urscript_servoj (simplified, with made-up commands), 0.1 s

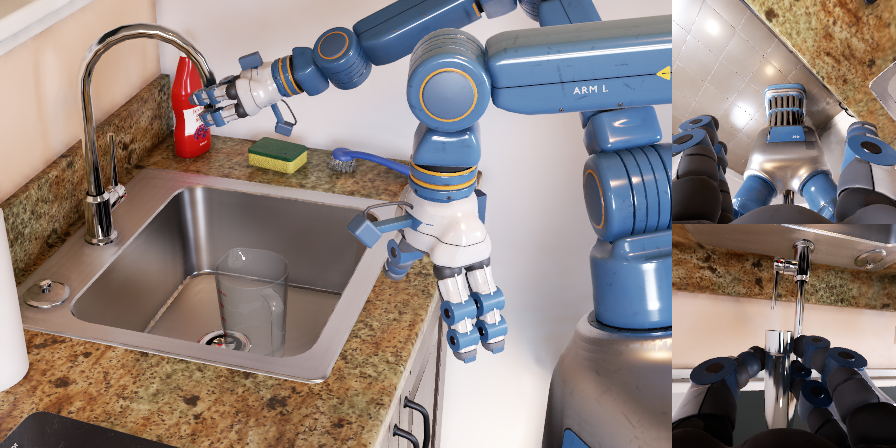R joints 114 32 72 100 10 -11 -146, 387 -716 1151, 74 -56 -37, 61 80 -1, 17, tips 0 -26 117, 15 16 118, -16 11 121. L joints -37 29 -7 80 -14 82 124, 447 -6 1227, 0 0 -100, 0 -100 0, 115, tips 0 72 116, 15 -71 117, -15 -71 117. Torso joints 226. Camera 920 670 1766, -41 -77 -49, -88 47 0
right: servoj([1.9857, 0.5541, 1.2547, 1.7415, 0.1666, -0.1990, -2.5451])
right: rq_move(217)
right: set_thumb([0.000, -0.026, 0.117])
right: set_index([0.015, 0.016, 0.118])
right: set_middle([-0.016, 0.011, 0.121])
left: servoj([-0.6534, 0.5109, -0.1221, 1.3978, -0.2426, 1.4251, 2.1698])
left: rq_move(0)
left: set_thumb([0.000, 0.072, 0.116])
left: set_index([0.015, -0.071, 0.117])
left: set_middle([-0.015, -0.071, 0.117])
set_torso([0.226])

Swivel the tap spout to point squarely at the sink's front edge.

right: servoj([1.8977, 0.4536, 1.1812, 1.8462, 0.2601, -0.3544, -2.4940])
right: rq_move(254)
right: set_thumb([0.000, -0.017, 0.113])
right: set_index([0.015, 0.009, 0.115])
right: set_middle([-0.016, 0.004, 0.116])
left: servoj([-0.6532, 0.5088, -0.1221, 1.4001, -0.2424, 1.4241, 2.1696])
